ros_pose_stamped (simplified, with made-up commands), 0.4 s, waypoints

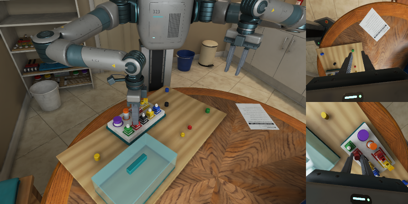R 557 -211 847, 0 0 -100, -98 19 0, 29. L 481 225 1010, 0 0 -100, 77 64 0, 36. Camera 1129 -252 1382, -78 15 -61, 17 99 3
right_pose: {position: {x: 0.5570, y: -0.2109, z: 0.8467}, orientation: {x: 0.637, y: -0.771, z: 0.000, w: 0.000}}
right_gripper: {position: 0.0288}
left_pose: {position: {x: 0.4807, y: 0.2249, z: 1.0103}, orientation: {x: -0.424, y: -0.906, z: 0.000, w: 0.001}}
left_gripper: {position: 0.0360}

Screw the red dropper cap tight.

right_pose: {position: {x: 0.5566, y: -0.2108, z: 0.8469}, orientation: {x: 0.951, y: -0.310, z: -0.001, w: -0.001}}
left_pose: {position: {x: 0.4809, y: 0.2248, z: 1.0102}, orientation: {x: -0.424, y: -0.906, z: 0.000, w: 0.001}}
